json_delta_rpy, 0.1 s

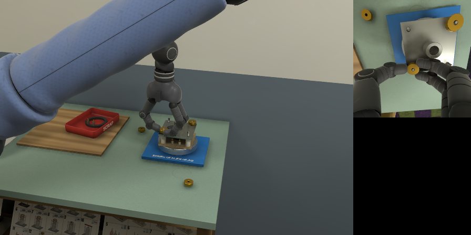R 407 -661 85, 0 0 -100, -51 -86 0, 16, tips 0 -21 160, 15 18 161, -15 17 161. Base. Camera -599 -508 620, 89 -17 -43, -17 -98 4

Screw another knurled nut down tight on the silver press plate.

{"arm": {"grip": 0.00, "thumb": {"thumb_x": 0.0, "thumb_y": 2.5, "thumb_z": -4.2}, "index": {"index_x": 0.0, "index_y": -7.8, "index_z": -3.3}, "middle": {"middle_x": 0.0, "middle_y": -4.7, "middle_z": -3.3}}}
